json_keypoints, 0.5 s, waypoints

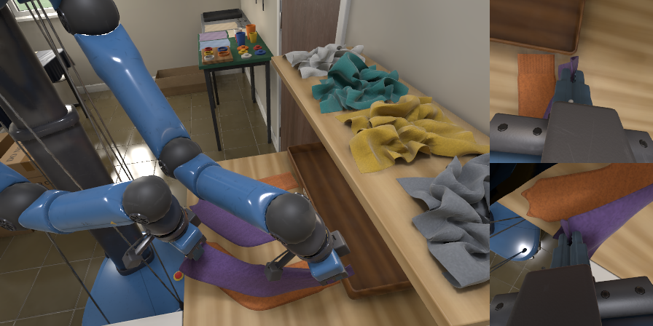R 451 203 140, -7 20 -98, 94 33 0, 5. L 664 423 141, 20 42 -88, 91 -42 0, 5. Base. Camera 809 154 668, -67 37 -65, 54 84 -8
{"right": {"points": [459.5, 179.6, 257.0, 439.4, 199.2, 139.7, 462.8, 207.4, 139.7]}, "left": {"points": [640.2, 371.9, 247.4, 675.0, 417.7, 141.3, 652.7, 428.0, 141.3]}, "base": [0.0, 0.0, 0.000]}

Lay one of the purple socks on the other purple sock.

{"right": {"points": [459.6, 179.7, 256.9, 438.6, 198.8, 139.6, 463.8, 207.7, 139.6]}, "left": {"points": [640.2, 372.0, 247.2, 675.9, 417.3, 141.2, 651.9, 428.4, 141.1]}, "base": [-112.9, 50.1, -0.002]}
